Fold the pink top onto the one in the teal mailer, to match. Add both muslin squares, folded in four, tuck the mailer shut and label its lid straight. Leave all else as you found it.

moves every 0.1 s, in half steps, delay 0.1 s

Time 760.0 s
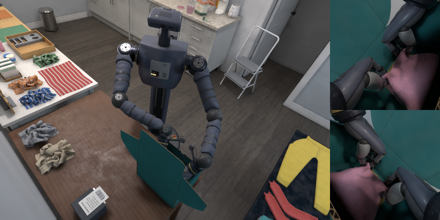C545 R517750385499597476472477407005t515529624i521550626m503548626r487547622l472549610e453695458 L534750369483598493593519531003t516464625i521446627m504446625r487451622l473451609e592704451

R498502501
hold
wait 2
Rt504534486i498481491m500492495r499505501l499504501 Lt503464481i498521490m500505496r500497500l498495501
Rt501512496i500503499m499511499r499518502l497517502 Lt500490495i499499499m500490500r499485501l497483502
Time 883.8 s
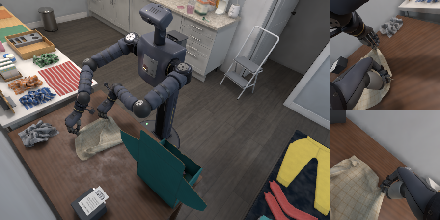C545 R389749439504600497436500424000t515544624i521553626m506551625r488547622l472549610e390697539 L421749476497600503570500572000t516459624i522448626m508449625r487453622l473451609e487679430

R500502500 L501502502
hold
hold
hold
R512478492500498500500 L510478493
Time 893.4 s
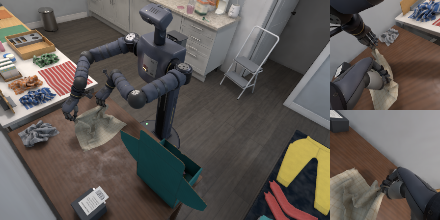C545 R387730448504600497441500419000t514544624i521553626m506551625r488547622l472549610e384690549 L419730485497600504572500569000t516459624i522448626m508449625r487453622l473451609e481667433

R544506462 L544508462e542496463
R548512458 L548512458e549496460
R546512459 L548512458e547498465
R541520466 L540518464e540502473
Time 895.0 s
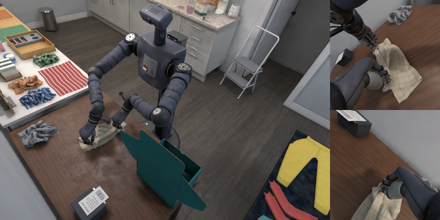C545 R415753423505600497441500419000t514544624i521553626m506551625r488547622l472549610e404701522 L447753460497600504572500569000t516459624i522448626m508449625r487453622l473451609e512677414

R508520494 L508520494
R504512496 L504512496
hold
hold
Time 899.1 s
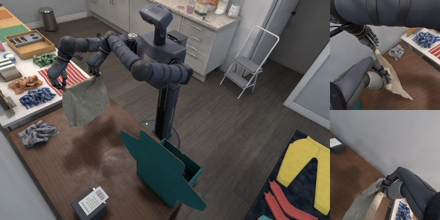C545 R383676451504600497441500419000t514544624i521553626m506551625r488547622l472549610e381665543 L416676489496600504572501569000t516459624i522447626m508449625r487453622l473451609e484630439

R521540480e504516491 L521540480
R527542478e506516486 L529542477
R532544475e507516483 L532542475
R533544472 L531544473
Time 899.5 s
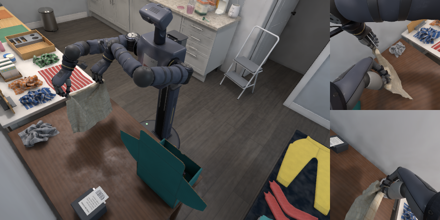C545 R389685447504600498442501419000t514544624i521553626m506551625r488547622l472549610e382669540 L421685484496600504572501569000t516459624i522447626m508449625r487453622l473451609e488635433

R532544470 L530546471
R534552469 L534552469
R534554469 L534552469
R534552469 L534552469e530522471
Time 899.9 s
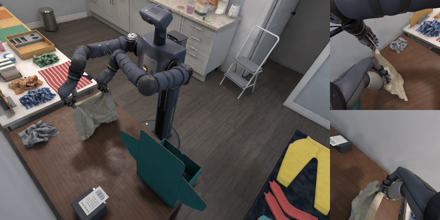C545 R396696440504600498442501419000t514544624i521553626m506551625r488547622l472549610e385674535 L428696477496600504572501569000t516459624i522447626m508449625r487453622l473451609e494641426

R535552471 L536552469
R535552471 L535552471e530538471
R533550472 L531550473e530544471
R529546474 L529548474
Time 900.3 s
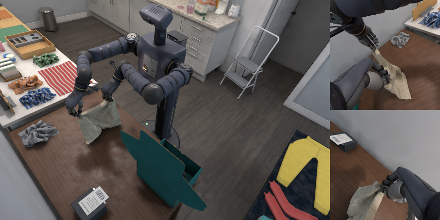C545 R403707433504600498442501419000t514544624i521553626m506551625r488547622l472549610e389679529 L435707471495600504572501569000t516459624i522447626m508449625r487453622l473451609e501648420

R528546475 L529546474
R528546475 L529546474
R529546477 L530544476
R528544475 L529544477
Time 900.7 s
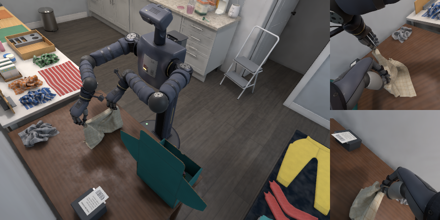C545 R408716429504600498442501419000t514544624i521553626m506551625r488547622l472549610e392683525 L441716466496600504572501569000t516459624i522447626m508449625r487453622l473451609e506653416

R527540478 L525540478
R521534480 L521534480
R521530483e515508486 L519530484e525512492
R519530484 L521532483
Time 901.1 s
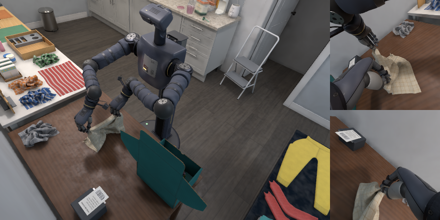C545 R414725424504600498442501419000t514544624i521553626m506551625r488547622l472549610e397687521 L446724461496600504572501569000t516459624i522447626m508449625r487453622l473451609e513659413

R519530484 L521532483
R519530484 L519530484
R512518489 L512518489
hold
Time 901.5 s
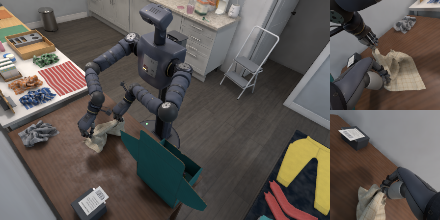C545 R418731420504600498442501419000t514544624i521553626m506551625r488547622l472549610e401690517 L450731457495600504572501569000t516459624i522447626m508449625r487453622l473451609e519663411

hold
R499500503
hold
L500500500
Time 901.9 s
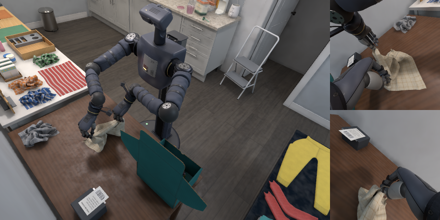C545 R418731420504600497441500419000t514544624i521553626m506551625r488547622l472549610e401690517 L450731458496600504572501569000t516459624i522447626m508449625r487453622l473451609e519663411

R502496499 L500498500
R509468495 L509468495
R520430490 L520430490e533448495
R528408488 L528408488499500498500
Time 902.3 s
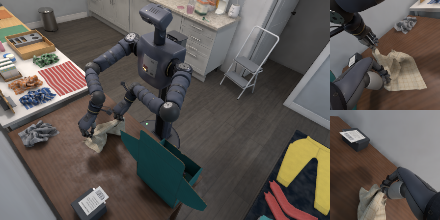C545 R420724419505600497441500419000t514544624i521553626m506551625r488547622l472549610e402686515 L452724456496600504572501569000t516459624i522447626m508449625r487453622l473451609e522658410

R531404486498502501500 L529406487
R529412486e512448471 L528412484
R524418481 L524420481
R521422480 L521424480
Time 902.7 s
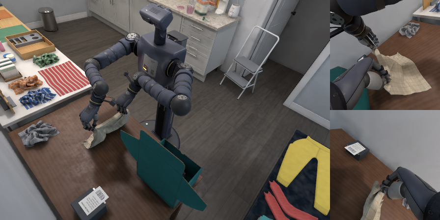C545 R426705416504600496441499420000t514544624i521553626m506551625r488547622l472549610e405676509 L458705453496600503572500570000t516459624i522447626m508449625r487453622l473451609e534647410

R523424479e520434474 L521424480e556462505
R523424479e519414479 L524424481e555464508
R524422481e521410483 L524424481e552472510
R522426482e526416485 L521426480e548474511
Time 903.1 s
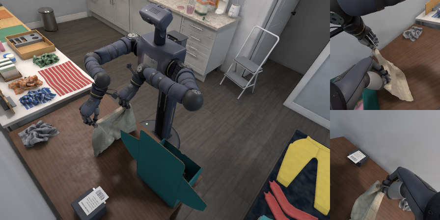C545 R431688411504600497441500419000t514544624i521553626m506551625r488547622l472549610e409659504 L463688449496600503572500569000t516459624i522447626m508449625r487453622l473451609e545640412

R520432481e529420490 L521430480
R521434480e534426492 L521434480
R522434482e540428491 L520436481
R514454488e530448496 L514456488
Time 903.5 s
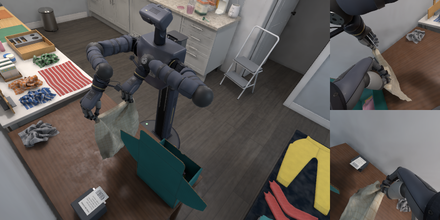C545 R435674407504600497441500419000t514544624i521553626m506551625r488547622l472549610e417643502 L468673444496600504572500569000t516459624i522447626m508449625r487453622l473451609e554636414

R504480496e513472500 L506480495
R499496498
L497498499
R499498498
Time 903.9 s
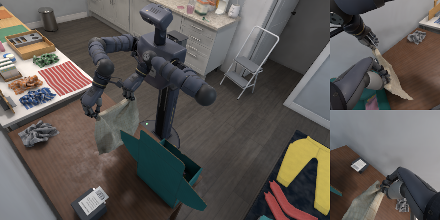C545 R436671406504600497441500419000t514544624i521553626m506551625r488547622l472549610e419639502 L469671443497600503572500569000t516459624i522447626m508449625r487453622l473451609e556635415

L502498499
R504496500 L502498499
hold
R494512505 L496510504
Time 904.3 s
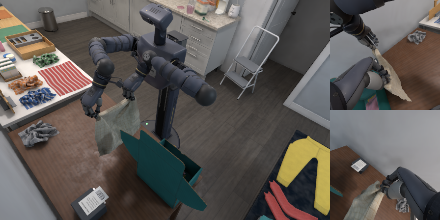C545 R437670406504600497441500419000t514544624i521553626m506551625r488547622l472549610e419639501 L469671443496600503572500569000t516459624i522447626m508449625r487453622l473451609e556635415

R488530511 L489528510
R484540513 L483538515
R483540515 L481540516
R479540520 L480540519
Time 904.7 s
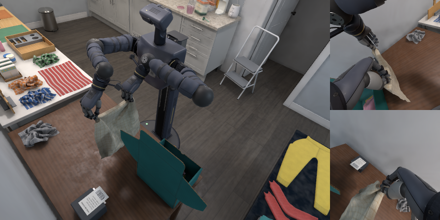C545 R434678408504600496441500419000t514544624i521553626m506551625r488547622l472549610e414643504 L466678446497600503572500569000t516459624i522447626m508449625r487453622l473451609e551636414

R474540524 L474542524
R471542526 L470542529
R467544528 L470544529
R468548530 L468548530
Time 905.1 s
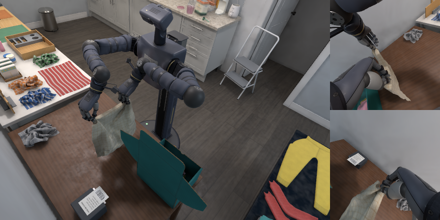C545 R428686413504600496441499419000t514544624i521553626m506551625r488547622l472549610e407647507 L461686451497600503572500569000t516459624i522447626m508449625r487453622l473451609e543637413

R468550530 L468550530
R466552531 L466552531e436510501
R464552531 L466554531e435512504
R467554532 L466552531
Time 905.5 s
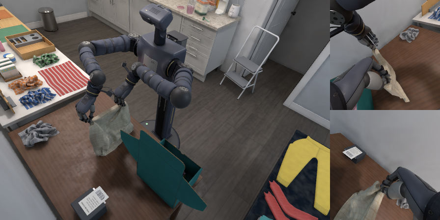C545 R420698420504600496441500419000t514544624i521553626m506551625r488547622l472549610e397654516 L453699458497600504572500569000t516459624i522447626m508449625r487453622l473451609e525640413

R466552531 L466552531
R466552531 L466552531
R466554531 L466554531
R466554531 L466554531
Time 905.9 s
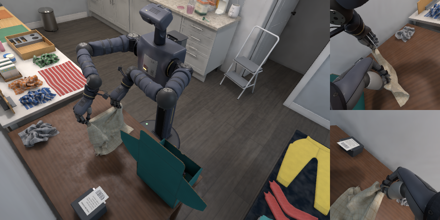C545 R413710427504600496441500419000t514544624i521553626m506551625r488547622l472549610e391661523 L445710464497600503572500569000t516459624i522448626m508449625r487453622l473451609e511646415

R466552531 L467552532e442530518
R466552531 L467552532e444528522
R467552532 L466552531e446532525
R466552531e483520533 L466552531e448534526
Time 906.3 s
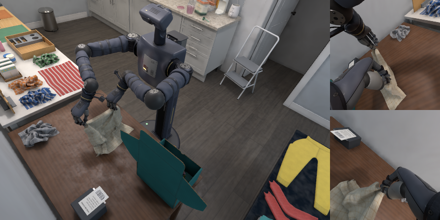C545 R406720433504600497441500419000t514544624i521553626m506551625r488547622l472549610e388666529 L439720471497600503572500569000t516459624i522448626m508449625r487453622l473451609e501651419

R466550531 L466550531
R466550531 L466548531
R466550531 L466548531
R466548531 L466548531
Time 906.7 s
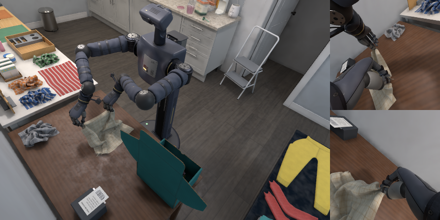C545 R398733441504600497441500419000t514544624i521553626m506551625r488547622l472549610e383672538 L430733478497600503572500569000t516459624i522448626m508449625r487453622l473451609e488661426

R466548531 L468550530
R468546530 L468546530e465532533
R468540530 L470540529e466524535
R468538530 L470536529
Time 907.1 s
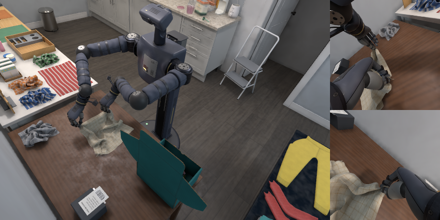C545 R391743447504600497441500419000t514544624i521553626m506551625r488547622l472549610e382677545 L423743484497600503572500569000t516459624i522448626m508449625r487453622l473451609e481668434

R470538529 L470536529e479540529
R469538527 L470538529e485556528
R469536527 L469538527e489560528
R472534525 L472534525e494560528
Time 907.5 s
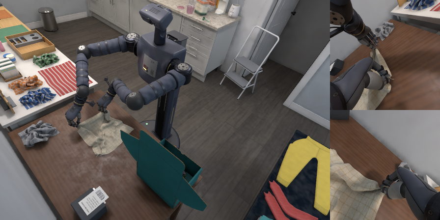C545 R384751453504600497441500419000t514544624i521553626m506551625r488547622l472549610e381680551 L416751491497600504572500570000t516459624i522448626m508449625r487453622l473451609e476679440

R473528522 L476528523e497556526
R478526522 L477526521e500556527
R477526521 L477524521e500550527
R485518514 L485516514e502532517
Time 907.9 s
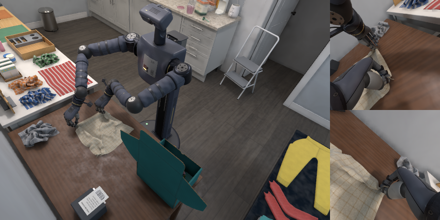C545 R378757458504600497441500419000t514544624i521553626m506551625r488547622l472549610e380682555 L411757495497600504572500570000t516459624i522447626m508449625r487453622l473451609e476691446

R494506505
L500500500
hold
hold
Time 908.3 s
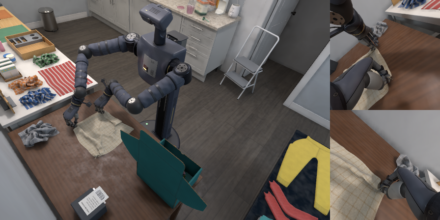C545 R378758459504600497441500419000t514544624i521553626m506551625r488547622l472549610e380682556 L410758496497600503572500570000t516459624i522447626m508449625r487453622l473451609e476693447

R502506499 L500506500
R503510501 L503512501501502502500e509518500
R503508501503498501500 Le509518500
L502504499502500499500
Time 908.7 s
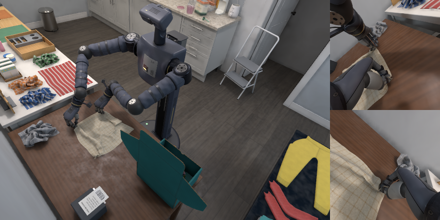C545 R378759459504600497441500419000t514544624i521553626m506551625r488547622l472549610e380683556 L410759496496600504573500569000t516459624i522447626m508449625r487453622l473451609e477695447

R500500500500500500500
R500500500
hold
L500502500
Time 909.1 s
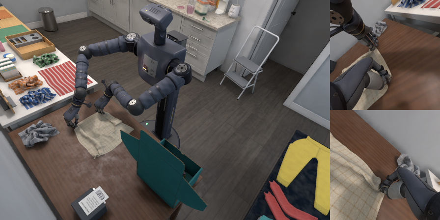C545 R378759459504600497441500419000t514544624i521553626m506551625r488547622l472549610e380683556 L410759496496600504572500569000t516459624i522447626m508449625r487453622l473451609e477695447

R500502500 L500504500
hold
R500502500 L501506502
hold
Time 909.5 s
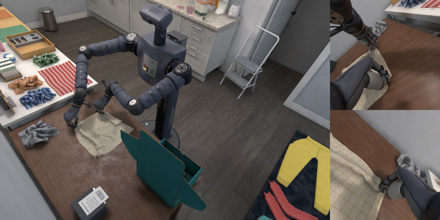C545 R378759459504600497441500419000t514544624i521553626m506551625r488547622l472549610e380683556 L410760496496600504572500569000t516459624i522448626m508449625r487454621l473451609e477695448

hold
hold
hold
R500502500
hold
hold
R499502498
hold
R500502500
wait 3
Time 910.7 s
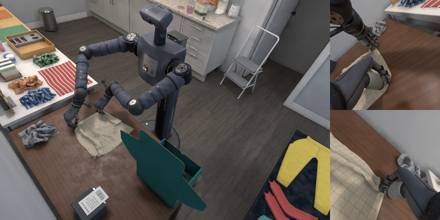C545 R378760459504600497441500419000t514544624i521553626m506551625r488547622l472549610e380683555 L410760496496600504572500569000t516459624i522448626m508449625r487454621l473451609e477695448

R500504500
L500504500
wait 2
R499504498t506535480i498478490m499491495r499502500l499502500 L501504502t504463479i497522489m497510494r500497501l499498501
R496504497t503512493i499497497m498506499r498515502l497512502 L504504503t501486493i499504497m496496499r499487502l497488503
R495504494t501480501i500519501m498522501r499525501l497525502 L505504506t499518501i499483501m497476501r498470502l498472502
R493502495t501466501i500527500m499527501r500533500l501532500 L505504506t499532501i499473500m499473501r499469501l500471500
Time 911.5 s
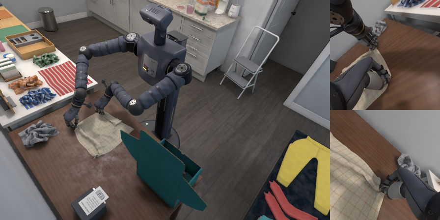C545 R378760458504600497441500419000t514544623i521555626m504555624r486556623l470556611e381684555 L411760497496600504572500569000t515458623i522445626m504445625r487448622l470444611e477695448

R493500495t501462501i500524499m500522500r501522498 L505504506t500536501i499475499m500477499r501477499
R493502495t500470498i500521497m500516499r501512498 L505504506t500519499i499478497m500480498r503483498l502490498
R496502493t500481497i500508499m500511499l501505498 L505502506t500505499i499486497m500485498r503485497l502494498
R496500493t500495499i500502500m500507500 L504502504i500494499m500489499r502488498
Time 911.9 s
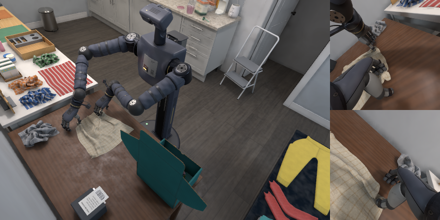C545 R376760457504600497441500419063t515505623i521584624m504582625r487583621l472584610e381684554 L412760498496600504572500569060t515490624i521416625m504416624r488417621l471418610e477696448

R495500494t500506501 L504500504i501502501
R495500494t500510502 L505500506i501505502m500499501r500498500l500499500
R495500494m500500501 L505500506m500503501r499502501
R495500494 L505502506i500503500m500507501r498506502
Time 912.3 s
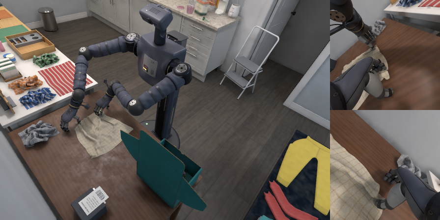C545 R376760456504600497441500419062t515508624i521583625m504586625r487583621l472586609e381684553 L413760499496600504572500569063t515490624i521415625m504408624r489408620l472415609e478697448

R495500494m501499501 L505502506i500502500m500508501r499507502
R495502494m501499500 L505504506m500508501
R495502494m500499500 L505504506m500506501r500503500
R495502494 L506504508m500505501
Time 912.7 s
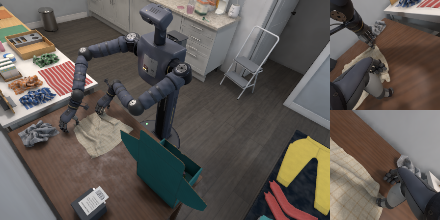C545 R374760454504600497441500419059t515510624i521583625m505584625r487583621l472586609e381684551 L414760501496600504572500569057t515490624i521417625m504417625r488416622l472415609e477697449

R495500494 L505504506m500504501
R495500494m500500501 L505504506
R495500494 L505506506
R496502496 L507504505m500501501
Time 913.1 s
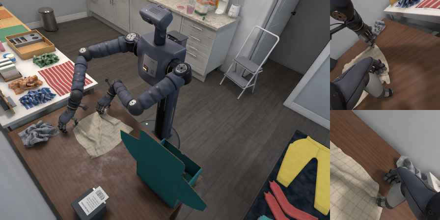C545 R373760453504600497441500419058t515510624i521583625m504583625r487583621l472586609e382684551 L415760502496600504572500569056t515489624i521417625m504419625r488417621l472415609e477697449

R496502496 L507504505
Lm500500501
hold
Rm500502500 Lm500499500
hold
R500492500t500499500i500501500m500504500r500501500l500501500 L500496500t500501500i500499500m500498500r500499500l500499500
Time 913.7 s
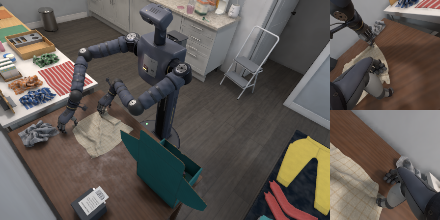C545 R373760453504600497441500419058t515510624i521583625m504582625r487583621l472586609e382684550 L416760503496600504572500569056t515489624i521417625m504418626r488417621l472415609e477698450

R500470500 L500474500m500498500e505508497
R500450500m500501500 L499454498e510512497
R500444500 L502446499e508512498
R504448496500494500500m500499500 L505450497499506498500e511510495
